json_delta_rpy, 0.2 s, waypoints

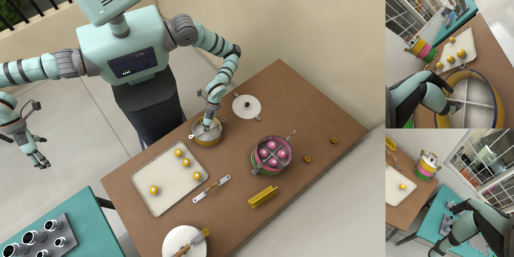R 367 -389 334, 0 0 -100, 100 0 0, 81, tips 13 -10 103, 18 89 104, 3 90 105. L 376 216 68, 0 0 -100, -79 61 0, 13, tips 13 -21 104, 13 -57 105, 6 -37 62. Base. Camera 794 34 1020, -41 11 -90, 36 93 -6

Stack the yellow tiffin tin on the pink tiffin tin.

{"right": {"position": {"x": 0.1, "y": -0.1, "z": -0.1}, "rotation": {"roll": 0.1, "pitch": 0.0, "yaw": 0.0}}, "left": {"position": {"x": 0.5, "y": 0.6, "z": -13.3}, "grip": 0.11, "thumb": {"thumb_x": 0.0, "thumb_y": -4.0, "thumb_z": -1.0}, "index": {"index_x": 0.0, "index_y": 5.0, "index_z": -1.0}, "middle": {"middle_x": 0.0, "middle_y": 0.0, "middle_z": 0.1}}, "base": {"forward": -0.1, "left": 0.1, "turn_left": 0.0}}
